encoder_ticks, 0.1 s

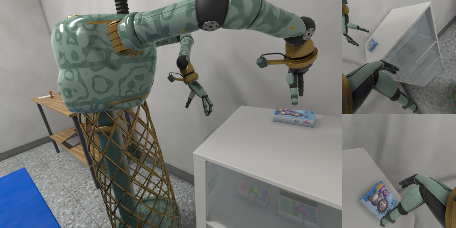R joints 101 40 57 56 -48 -40 -49, 549 -250 289, 12 -13 -98, 71 70 0, 81, tips 13 -10 103, 18 89 104, 3 89 105. L joints 100 3 58 115 52 50 -94, 298 -53 215, -12 12 -98, -70 70 17, 81, tips 13 10 103, 18 -89 104, 3 -90 105. Torso joints 722. Camera 139 -664 446, 7 93 -36, 99 -11 -9
3196,2506,2702,2687,1499,1597,1491,81,13,-10,103,18,89,104,3,89,105,3189,2077,2703,3361,2645,2618,981,81,13,10,103,18,-89,104,3,-90,105,722

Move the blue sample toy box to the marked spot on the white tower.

3156,2499,2712,2665,1512,1616,1463,81,13,-11,103,18,89,104,3,90,105,3189,2076,2703,3361,2646,2619,981,81,13,10,103,18,-89,104,3,-90,105,722
